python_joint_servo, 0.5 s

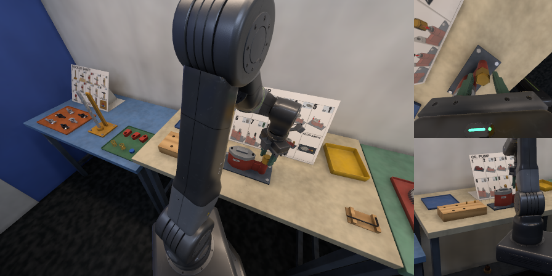R joints 54 24 99 0 58 -146, 245 -362 966, -1 1 -100, -100 -5 0, 44. Torso joints 432. Camera -90 -22 1477, 70 -18 -69, -25 -97 0
arm.servo_j([0.936, 0.412, 1.729, 0.000, 1.009, -2.557])
arm.gripper.move(0.044)
torso.move(0.432)

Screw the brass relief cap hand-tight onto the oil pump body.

arm.servo_j([0.934, 0.412, 1.729, -0.003, 1.007, -2.552])
arm.gripper.move(0.004)
